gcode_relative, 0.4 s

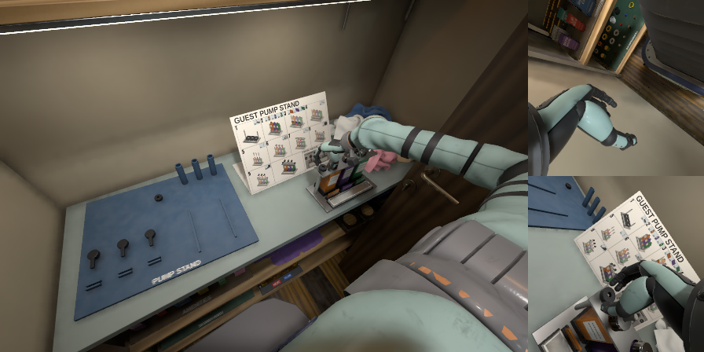R 395 -484 988, -1 -1 -100, 97 25 -1, 30, tips 12 18 105, 20 61 105, 5 61 105. L 23 325 611, -48 23 -85, -86 5 50, 39, tips 13 -4 104, 12 -75 105, 6 -36 62. Base. Head -31 46. Camera 74 -43 1483, 57 -36 -74, -52 -85 2

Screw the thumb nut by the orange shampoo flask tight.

T1 G91 G1 X0.5 Y-0.2 Z0.6 A-0.4 B-0.2 C48.8 S31.1
T1 M100 (thumb) 0.9 -0.5 0.0
T2 G91 G1 X0.0 Y0.0 Z0.0 A0.0 B0.0 C0.0 S39.2
